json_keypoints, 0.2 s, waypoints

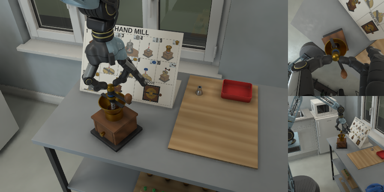R 696 1 223, 0 0 -100, 70 -72 0, 17, tips 0 -22 158, 30 100 174, 0 18 160, -30 104 172. Base. Camera 107 -351 769, 70 28 -66, 35 -94 -3
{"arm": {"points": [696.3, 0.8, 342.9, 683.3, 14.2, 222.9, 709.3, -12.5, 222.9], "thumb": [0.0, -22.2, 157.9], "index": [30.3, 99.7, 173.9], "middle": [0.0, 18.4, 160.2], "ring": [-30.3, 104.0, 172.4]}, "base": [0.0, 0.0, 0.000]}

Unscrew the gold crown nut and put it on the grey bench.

{"arm": {"points": [696.3, 0.8, 343.7, 685.7, 5.1, 223.7, 706.8, -3.3, 223.7], "thumb": [0.0, -16.5, 154.8], "index": [30.3, 94.7, 175.9], "middle": [0.0, 8.3, 155.0], "ring": [-30.3, 101.0, 173.4]}}
